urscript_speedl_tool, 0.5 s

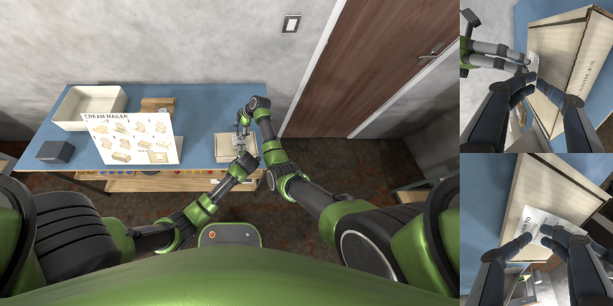R 52 778 521, -18 93 -32, 54 -18 -82, 12, tips 0 -15 145, 12 14 147, -12 14 147. L 56 775 440, -7 47 88, 4 88 -47, 0, tips 0 6 145, 12 -7 147, -12 -8 146. Base. Head 0 62. Camera 1686, 0 88 47, 100 0 0

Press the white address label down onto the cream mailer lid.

speedl(in_tool([0.005, -0.002, 0.016, 0.00, 0.00, 0.00]), a=5) # right
rq_move(230) # right
set_thumb([0.000, 0.000, 0.000]) # right
set_index([0.000, 0.000, 0.000]) # right
set_middle([0.000, 0.000, 0.000]) # right
speedl(in_tool([0.000, 0.000, 0.000, 0.00, 0.00, 0.00]), a=5) # left
rq_move(255) # left
set_thumb([0.000, 0.000, 0.000]) # left
set_index([0.000, 0.000, 0.000]) # left
set_middle([0.000, 0.000, 0.000]) # left
set_base([0.000, 0.000, 0.000])
set_head([0.00, 0.00])
